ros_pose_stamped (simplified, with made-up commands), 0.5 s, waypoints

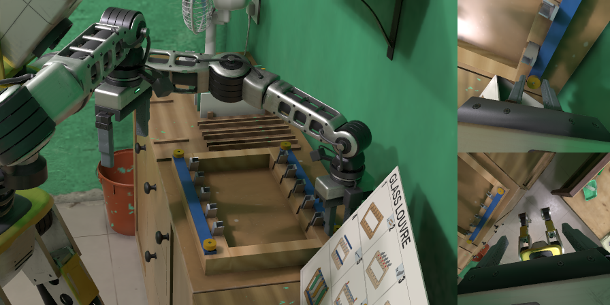R 278 -25 326, 0 0 -100, 0 -100 0, 110. L 611 262 71, 0 0 -100, 70 72 0, 33. Base. Camera 829 -973 941, -31 81 -50, 92 38 5
right_pose: {position: {x: 0.2782, y: -0.0246, z: 0.3259}, orientation: {x: 1.000, y: 0.000, z: 0.000, w: 0.000}}
right_gripper: {position: 0.1100}
left_pose: {position: {x: 0.6109, y: 0.2617, z: 0.0714}, orientation: {x: -0.377, y: -0.926, z: -0.001, w: 0.001}}
left_gripper: {position: 0.0329}
base: {forward: 0.0000, left: 0.0000, turn_left: 0.000}

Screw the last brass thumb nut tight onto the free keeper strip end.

right_pose: {position: {x: 0.2782, y: -0.0246, z: 0.3260}, orientation: {x: 1.000, y: 0.000, z: 0.000, w: 0.000}}
left_pose: {position: {x: 0.6108, y: 0.2615, z: 0.0715}, orientation: {x: -0.693, y: -0.721, z: -0.001, w: 0.001}}
left_gripper: {position: 0.0000}
base: {forward: -0.0001, left: 0.0000, turn_left: 0.000}
